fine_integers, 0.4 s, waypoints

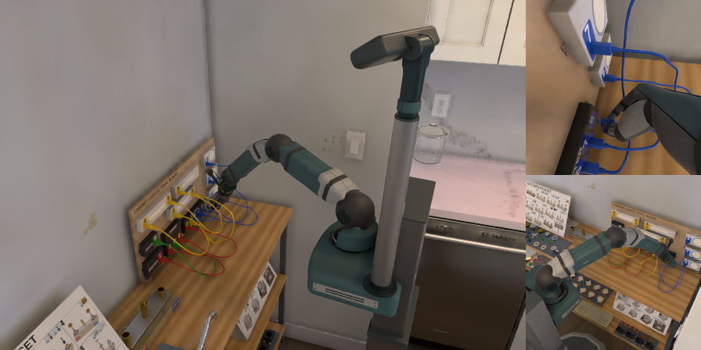R 738 -274 903, 57 40 -72, -6 -85 -52, 1, tips 17 36 124, 16 58 124, 7 45 63. Camera -151 1131 1940, 36 -81 -47, -91 -41 0
73827,-27394,90349,-25051,2959,-7623,96,1655,3569,12366,1591,5833,12422,659,4498,6260

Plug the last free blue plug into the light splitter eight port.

74628,-27261,90549,-25076,2990,-7676,0,1750,5138,11782,1825,4422,11853,656,4499,6248
